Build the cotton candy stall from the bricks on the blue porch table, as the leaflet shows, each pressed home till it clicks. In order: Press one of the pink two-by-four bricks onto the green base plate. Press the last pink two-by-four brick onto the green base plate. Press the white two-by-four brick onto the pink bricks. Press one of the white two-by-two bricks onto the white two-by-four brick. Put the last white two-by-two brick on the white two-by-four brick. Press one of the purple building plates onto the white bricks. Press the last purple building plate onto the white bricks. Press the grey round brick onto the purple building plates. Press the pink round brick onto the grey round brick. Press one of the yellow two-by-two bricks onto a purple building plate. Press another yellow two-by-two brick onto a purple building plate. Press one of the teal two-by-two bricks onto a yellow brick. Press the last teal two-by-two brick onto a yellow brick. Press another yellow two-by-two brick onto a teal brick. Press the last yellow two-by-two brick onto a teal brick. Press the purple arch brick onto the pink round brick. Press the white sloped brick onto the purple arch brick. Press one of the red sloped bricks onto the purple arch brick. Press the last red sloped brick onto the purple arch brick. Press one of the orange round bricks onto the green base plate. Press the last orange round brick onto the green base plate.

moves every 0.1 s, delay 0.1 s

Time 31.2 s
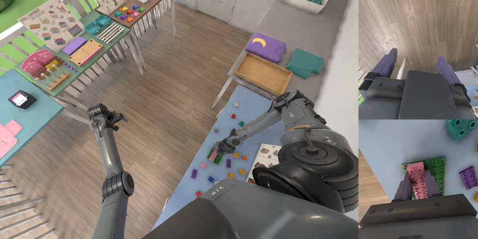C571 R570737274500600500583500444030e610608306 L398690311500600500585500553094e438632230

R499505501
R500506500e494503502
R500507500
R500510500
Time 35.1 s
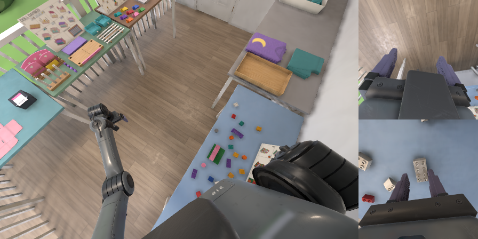C571 R584729182500600500578500437043e613635249 L398690311500600500585500553094e438632230

R500500500
hold
R499502500
R500509501500501500500
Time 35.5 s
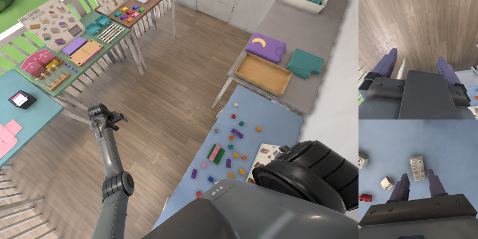C571 R585729180500600500578500437043e613635247 L398690311500600500585500553094e438632230

R501516501500502500500
R501519501
R500519500
R500515500
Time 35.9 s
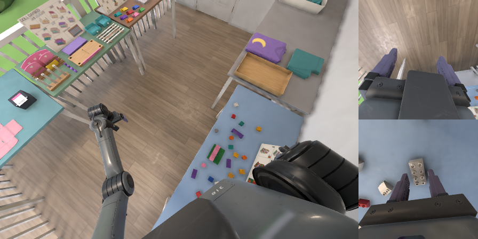C571 R585735181500600500577500436043e612636246 L398690311500600500585500553094e438632230

R500510500
R500505500
hold
hold
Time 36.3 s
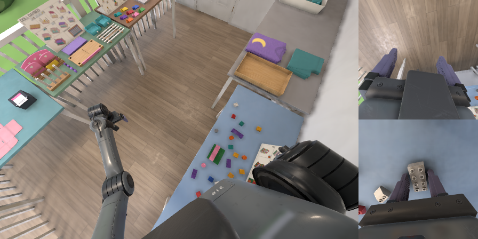C571 R585740181500600500577500436043e611636245 L398690311500600500585500553094e438632230

R500500500500500500460
R500500500500500500460
R500500500500500500460
hold
R500500500500500500469
